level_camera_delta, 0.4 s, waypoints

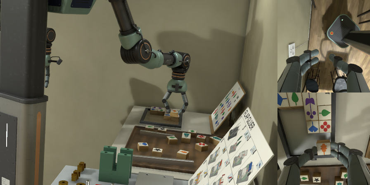R 206 492 1928, 0 100 -1, 99 0 -12, 31, tips 0 -24 145, 12 24 146, -12 24 146. L -410 442 2006, -1 100 0, 1 0 -100, 25, tips 0 22 145, 12 -21 146, -12 -21 146. Base. Camera 560, 2 21 98, 100 -9 0

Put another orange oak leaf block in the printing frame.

R505523514501501499485t500510497i500491498m500493498 L499500499500500500501t500501499i500500500m500500500 B500500500
